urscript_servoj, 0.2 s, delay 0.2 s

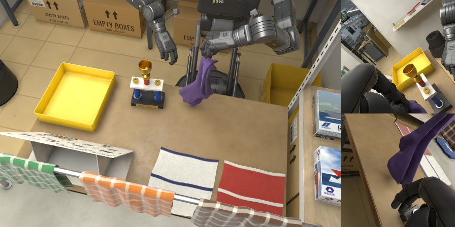R joints 65 87 -71 141 68 -47 22, 335 -238 133, 6 4 -100, 79 61 7, 31, tips 15 24 124, 24 70 125, 6 70 125, -10 40 66, -22 39 60. L joints 83 3 -35 67 89 -90 -34, 504 -77 363, -1 -30 -95, 4 95 -30, 0, tips 16 -40 125, 23 -45 124, 6 -49 126, -10 -43 56, -22 -42 51. Torso joints 296. Base. Camera 1293 -112 1173, -53 -7 -84, -14 99 1
servoj([1.1398, 1.5264, -1.2451, 2.4563, 1.1949, -0.8176, 0.3841]) # right
rq_move(173) # right
set_thumb([0.015, 0.024, 0.124]) # right
set_index([0.024, 0.070, 0.125]) # right
set_middle([0.006, 0.070, 0.125]) # right
set_ring([-0.010, 0.040, 0.066]) # right
set_little([-0.022, 0.039, 0.060]) # right
servoj([1.4565, 0.0556, -0.6122, 1.1676, 1.5609, -1.5745, -0.5847]) # left
rq_move(255) # left
set_thumb([0.016, -0.040, 0.125]) # left
set_index([0.023, -0.045, 0.124]) # left
set_middle([0.006, -0.049, 0.126]) # left
set_ring([-0.010, -0.043, 0.056]) # left
set_little([-0.022, -0.042, 0.051]) # left
set_torso([0.296])
set_base([0.000, 0.000, 0.0000])

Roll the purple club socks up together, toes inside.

set_little([-0.021, 0.039, 0.060]) # right
servoj([1.4722, 0.0449, -0.6066, 1.1522, 1.5633, -1.5741, -0.5807]) # left
set_thumb([0.019, -0.075, 0.107]) # left
set_index([0.019, -0.034, 0.118]) # left
set_middle([0.004, -0.032, 0.115]) # left
set_ring([-0.011, -0.043, 0.056]) # left
set_little([-0.021, -0.042, 0.051]) # left
set_base([0.000, 0.000, 0.0002])
